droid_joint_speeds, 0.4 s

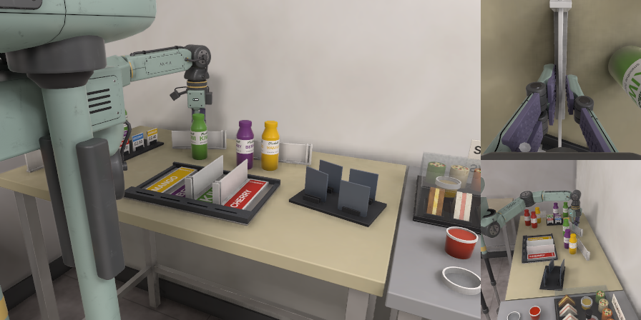R joints -51 106 91 69 -105 -95 45, 823 161 901, 0 0 -100, -90 -43 0, 11. Torso joints 592. Base. Camera -177 -479 1241, 84 41 -34, 44 -90 1

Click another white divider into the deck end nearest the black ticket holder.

[0.00, 0.00, 0.00, 0.00, 0.00, 0.00, 0.00, 1.00, 0.001, 0.000, 0.000, 0.000]
